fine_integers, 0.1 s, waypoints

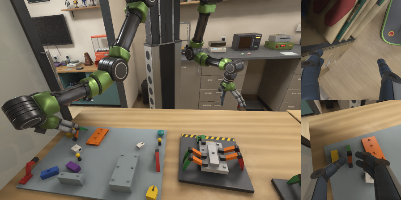R 234 -672 925, -34 51 -79, 76 64 8, 21, tips 0 -20 145, 12 19 147, -12 19 147. L 330 220 799, 42 0 -91, -91 0 -42, 126, tips 0 75 145, 12 -74 147, -12 -74 147. Base. Camera 841 -559 1312, -80 35 -48, 44 89 -8
23382,-67219,92519,-10407,-23173,-4599,2146,0,-1986,14544,1151,1869,14682,-1151,1869,14654,33036,22014,79853,-19845,19809,-4344,12610,0,7517,14543,1151,-7408,14653,-1152,-7408,14653,0,0,0

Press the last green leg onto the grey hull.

23403,-67266,92198,-10418,-23309,-4492,2215,0,-2038,14537,1152,1880,14677,-1152,1850,14697,33018,21977,79861,-19851,19808,-4354,12610,0,7519,14542,1152,-7410,14652,-1152,-7410,14652,-1,-3,-6
